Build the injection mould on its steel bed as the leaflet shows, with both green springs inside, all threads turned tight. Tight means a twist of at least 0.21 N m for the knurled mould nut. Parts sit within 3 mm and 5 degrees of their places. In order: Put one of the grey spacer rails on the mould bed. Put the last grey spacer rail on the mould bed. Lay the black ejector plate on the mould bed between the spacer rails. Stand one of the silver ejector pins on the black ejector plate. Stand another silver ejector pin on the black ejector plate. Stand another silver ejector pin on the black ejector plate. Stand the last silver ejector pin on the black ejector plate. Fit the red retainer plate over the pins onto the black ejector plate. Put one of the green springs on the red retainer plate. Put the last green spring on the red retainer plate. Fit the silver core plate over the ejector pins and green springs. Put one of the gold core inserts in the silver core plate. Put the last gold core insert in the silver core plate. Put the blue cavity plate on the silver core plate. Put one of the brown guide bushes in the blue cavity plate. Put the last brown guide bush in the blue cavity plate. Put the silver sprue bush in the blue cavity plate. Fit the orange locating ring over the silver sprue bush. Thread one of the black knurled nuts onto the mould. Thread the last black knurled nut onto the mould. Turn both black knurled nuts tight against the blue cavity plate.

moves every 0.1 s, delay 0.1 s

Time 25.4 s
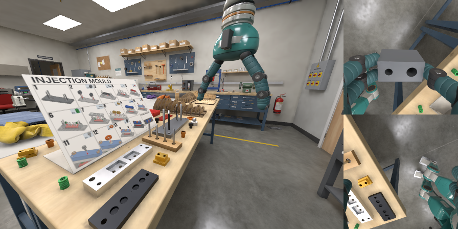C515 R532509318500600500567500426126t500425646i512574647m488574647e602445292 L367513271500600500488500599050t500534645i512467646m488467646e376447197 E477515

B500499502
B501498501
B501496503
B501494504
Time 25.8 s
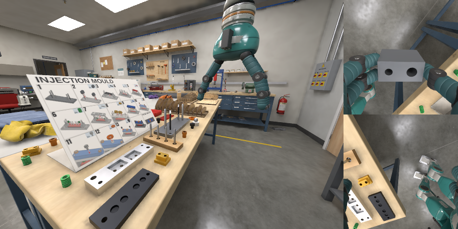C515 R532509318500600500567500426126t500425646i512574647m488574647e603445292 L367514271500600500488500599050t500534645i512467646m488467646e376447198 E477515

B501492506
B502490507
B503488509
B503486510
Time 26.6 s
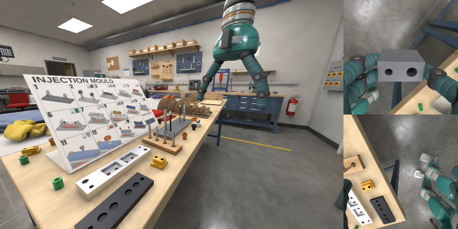C515 R532509318500600500567500426126t500425646i512574647m488574647e602445293 L367514271500600500488500599050t500534645i512467646m488467646e377447198 E477515

B505479516
B505477517
B506475518
B507474520
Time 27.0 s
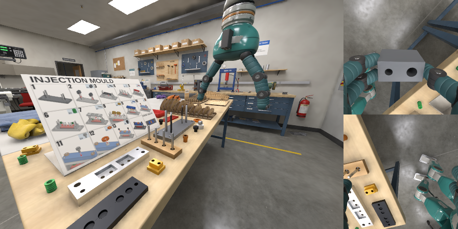C515 R532509318500600500567500426126t500425646i512574647m488574647e603445293 L367514271500600500488500599050t500534645i512467646m488467646e377447197 E477515

B507473521
B507471521
B507470522
B507469523
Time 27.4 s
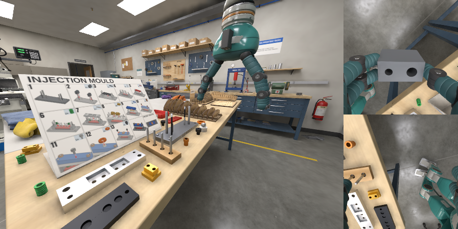C515 R532509318500600500567500426126t500425646i512574647m488574647e603445293 L367514271500600500488500599050t500534645i512467646m488467646e377447197 E477515

B507467524
B508466525
B509466526
B509465526
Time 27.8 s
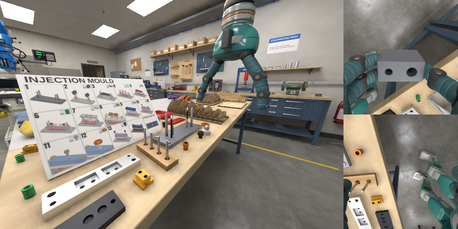C515 R532509318500600500567500426126t500425646i512574647m488574647e603445294 L367513271500600500488500599050t500534645i512467646m488467646e377447197 E477515

B509464526
B509463527
B509462529
B509461529
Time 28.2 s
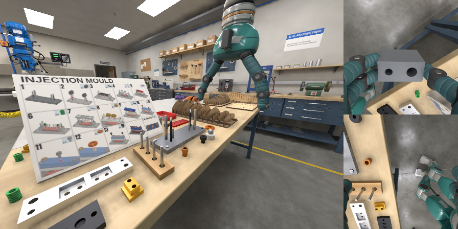C515 R532509318500600500567500426126t500425646i512574647m488574647e603445294 L367514271500600500488500599050t500534645i512467646m488467646e378447197 E477515

B510461529
B510460529
B510460530
B510460530
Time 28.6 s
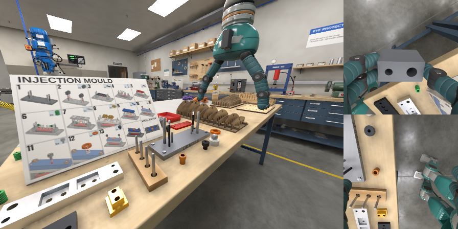C515 R532509318500600500567500426126t500425646i512574647m488574647e603445294 L367514271500600500488500599050t500534645i512467646m488467646e378447197 E477515

B510459531
B510459530
B510459530
B510460530
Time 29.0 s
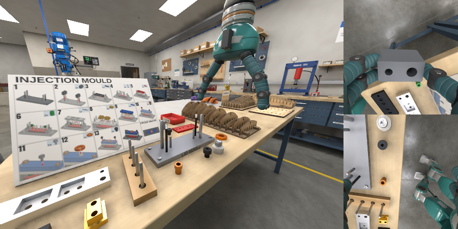C515 R532509318500600500567500426126t500425646i512574647m488574647e603445294 L367513271500600500488500599050t500534645i512467646m488467646e378447197 E477515

B510459531
B510459530
B510460530
B510460530
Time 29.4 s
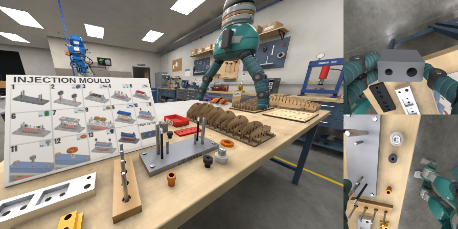C515 R532509318500600500567500426126t500425646i512574647m488574647e603445294 L367514271500600500488500599050t500534645i512467646m488467646e378447197 E477515

B510460529
B510461528
B510461529
B509462529
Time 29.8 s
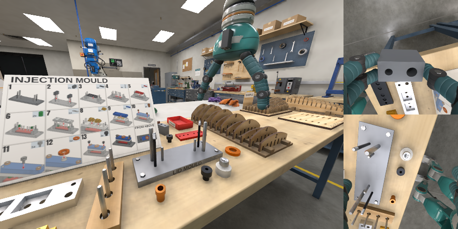C515 R532509318500600500567500426126t500425646i512574647m488574647e603445294 L367514271500600500488500599050t500534645i512467646m488467646e378447197 E477515

B509463528
B509464527
B509465526
B508466525
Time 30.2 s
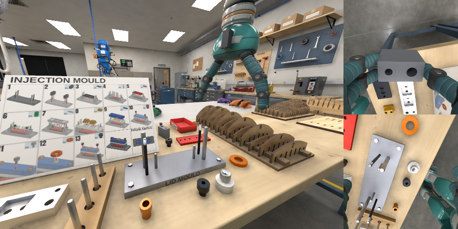C515 R532509318500600500567500426126t500425646i512574647m488574647e603445294 L367514271500600500488500599050t500534645i512467646m488467646e377447197 E477515

B508467524
B508467524
B507468523
B507470522
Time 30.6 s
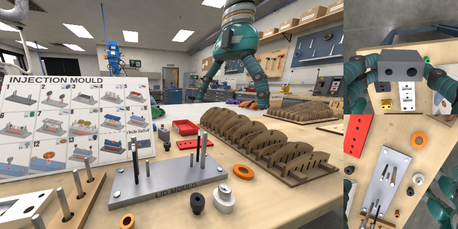C515 R532509318500600500567500426126t500425646i512574647m488574647e603445293 L367514271500600500488500599050t500534645i512467646m488467646e377447197 E477515

B507472521
B507473521
B506474519
B506475518
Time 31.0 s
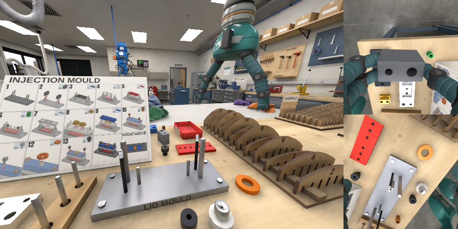C515 R532509318500600500567500426126t500425646i512574647m488574647e603445293 L367514271500600500488500599050t500534645i512467646m488467646e377447197 E477515

B505477517
B505479516
B505481515
B504482514
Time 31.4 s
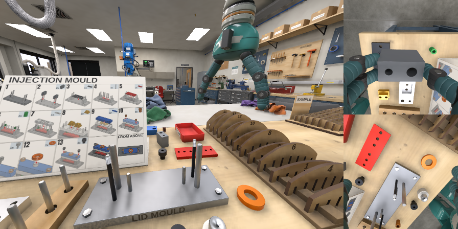C515 R532509318500600500567500426126t500425646i512574647m488574647e602445293 L367513271500600500488500599050t500534645i512467646m488467646e377447197 E477515

B503483512
B503485511
B503487510
B503489508
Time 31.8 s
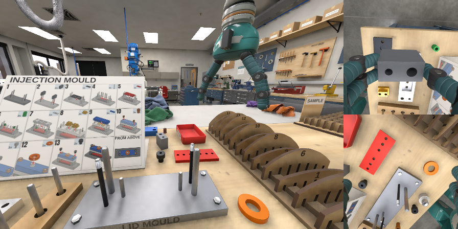C515 R532509318500600500567500426126t500425646i512574647m488574647e602445292 L367513271500600500488500599050t500534645i512467646m488467646e376447197 E477515

B502490507
B502492506
B501494504
B501496502
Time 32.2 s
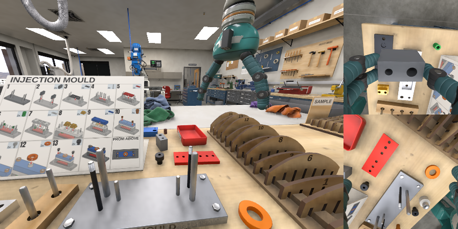C515 R532509318500600500567500426126t500425646i512574647m488574647e602445292 L367513271500600500488500599050t500534645i512467646m488467646e376447197 E477515

hold
hold
hold
hold
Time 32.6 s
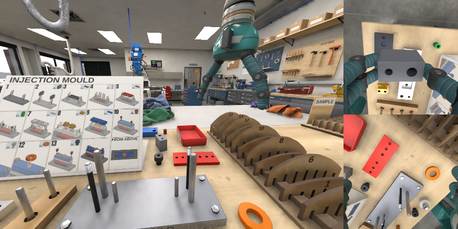C515 R532509318500600500567500426126t500425646i512574647m488574647e602445291 L367514271500600500488500599050t500534645i512467646m488467646e376447197 E477515

hold
hold
E509504
E532516
E561530
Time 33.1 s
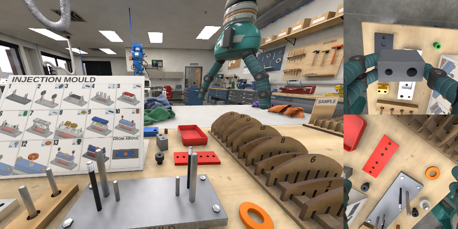C516 R536509316500600500564500424126t500425646i512574647m488574647e605444287 L369513276500600500492500600050t500534645i512467646m488467646e375446202 E480516

E583541
E585542
E565532
hold
